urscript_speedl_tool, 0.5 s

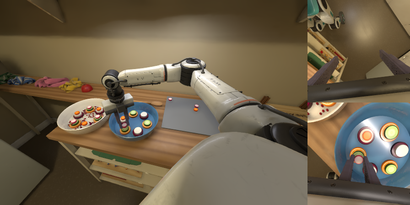R -158 429 362, 0 100 0, 85 0 53, 27. L -487 103 -221, 0 100 0, -73 0 -68, 128. Base. Head -43 38. Camera 1338, 0 61 79, 100 0 0

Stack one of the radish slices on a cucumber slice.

speedl(in_tool([0.000, 0.001, 0.028, 0.00, 0.00, 0.00]), a=5) # right
rq_move(171) # right
speedl(in_tool([0.000, 0.000, 0.000, 0.00, 0.00, 0.00]), a=5) # left
rq_move(0) # left
set_base([0.000, 0.000, 0.000])
set_head([0.00, 0.00])
